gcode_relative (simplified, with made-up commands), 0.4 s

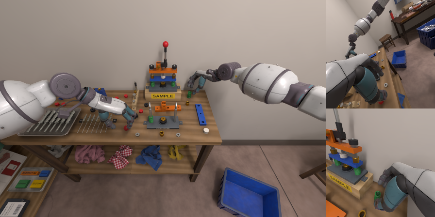R 913 -190 79, -3 43 -90, 98 17 5, 49, tips 21 24 153, 33 92 155, 9 93 155. L 584 184 137, 1 -6 -100, -18 98 -6, 47, tips 21 -24 153, 34 -92 154, 9 -92 154. Base. Head 0 46. Camera 215 -1 619, 69 0 -72, 0 -100 0

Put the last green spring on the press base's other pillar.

T1 G91 G1 X0.6 Y-0.1 Z-1.3 A0.0 B0.0 C0.0 S48.7
T2 G91 G1 X0.0 Y0.0 Z0.0 A0.0 B0.0 C0.0 S47.1
